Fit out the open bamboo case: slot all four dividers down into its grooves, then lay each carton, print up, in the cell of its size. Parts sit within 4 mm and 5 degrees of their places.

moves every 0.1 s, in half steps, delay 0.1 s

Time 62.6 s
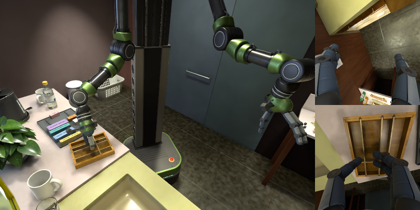C533 R422660400500600500440500580031t500475645i512523646m488523646e454565479 L614603366517588455469548582126t500575645i512426647m488426647e579540457

R448496600500472500500
R447500609500472500500
R445500607502472501500
R445500607502472501500
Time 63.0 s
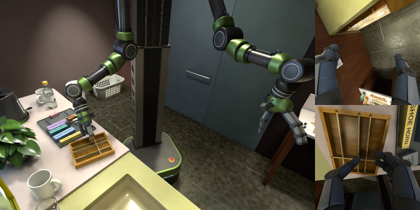C533 R412660419500600499426501568035t500474645i512526646m488525647e458565481 L614603366517588455469548582126t500575645i512426647m488426647e579540457

R446500606503470499500
R447502604503470499500
R449506598503472499500
R457512582502476501500
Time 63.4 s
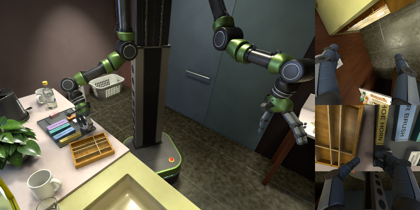C533 R403660435500600499417501555035t500474645i512526646m488525647e457565479 L614603366517588455469548582126t500575645i512426647m488426647e579540457

R467518562502480501500
R483524537
R492524516
R497518505
